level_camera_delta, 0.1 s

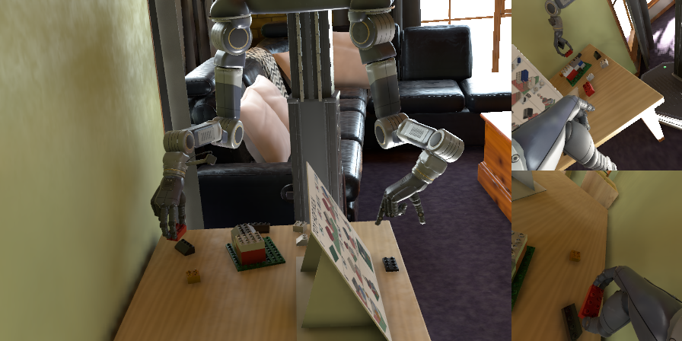R -268 695 1606, 0 100 0, -28 0 -96, 57, tips 16 10 124, 24 83 125, 7 83 125, -10 43 56, -22 42 51. L 328 713 1593, 0 100 0, 100 0 -8, 71, tips 15 12 123, 15 -104 124, 6 -43 74, -10 -40 66, -21 -39 60. Base. Camera 777, -2 32 95, 100 8 0

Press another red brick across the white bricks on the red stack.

R505493499500499500485t503535492i499480497m499482496r500500500l501499501 L499500498500500500490t500490501i500507501m500500500r500500500l500500500 B500500500
